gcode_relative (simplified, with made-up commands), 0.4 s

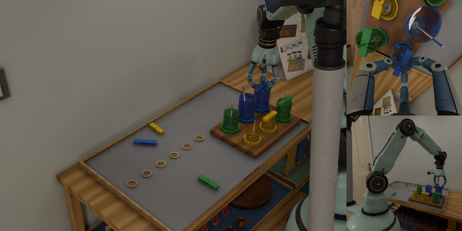R 395 -282 137, 0 0 -100, 100 -2 0, 39, tips 0 -28 147, 24 14 146, -23 14 147. Base. Camera -315 882 948, 57 -58 -58, -72 -70 -1

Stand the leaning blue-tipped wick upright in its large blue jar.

G91 G1 X0.1 Y1.0 Z20.6 A0.0 B0.0 C0.0 S39.4
